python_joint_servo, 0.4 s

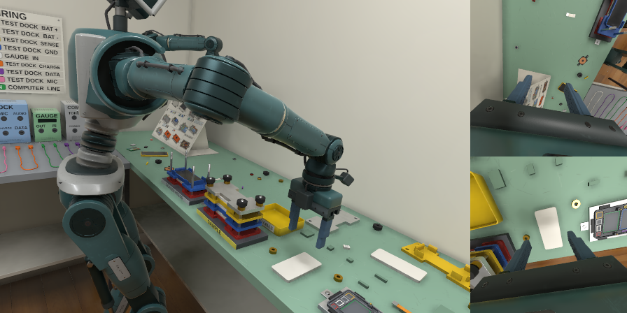R joints 102 75 -123 94 -88 68 2, 418 -455 912, 0 2 -100, 26 -97 -1, 72. L joints 133 64 -120 111 110 -92 148, 400 310 1129, 1 0 -100, -96 -26 -1, 65. Torso joints 445. Base. Camera -4 -953 1269, 39 88 -29, 92 -37 11
right.servo_j([1.775, 1.314, -2.139, 1.644, -1.529, 1.190, 0.040])
right.gripper.move(0.072)
left.servo_j([2.323, 1.117, -2.094, 1.944, 1.914, -1.614, 2.589])
left.gripper.move(0.065)
torso.move(0.445)
base.move(0.000, 0.000, 0.000)

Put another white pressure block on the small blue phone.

right.servo_j([1.607, 1.252, -2.119, 1.574, -1.559, 1.049, 0.047])
left.servo_j([2.322, 1.116, -2.090, 1.942, 1.915, -1.617, 2.588])
torso.move(0.444)
